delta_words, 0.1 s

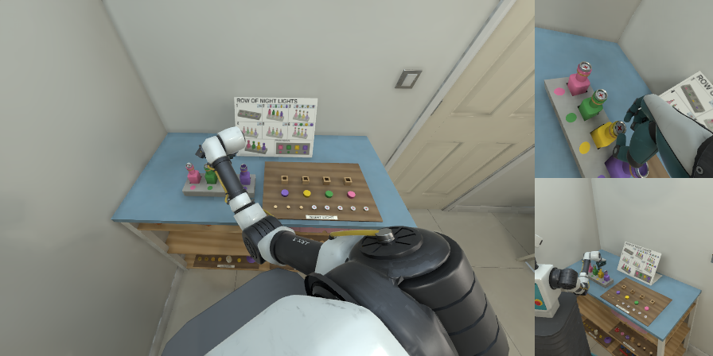R -174 542 539, 0 100 -1, -48 0 88, 12, tips 18 27 107, 17 66 108, 7 43 74, -10 41 65, -21 39 59. Base. Head -32 49. Camera 680, 0 76 65, 100 0 0

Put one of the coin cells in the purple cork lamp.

R right 1 up 4 open 1t500500500i500500500m500500501r500500501l500500501 B500500500
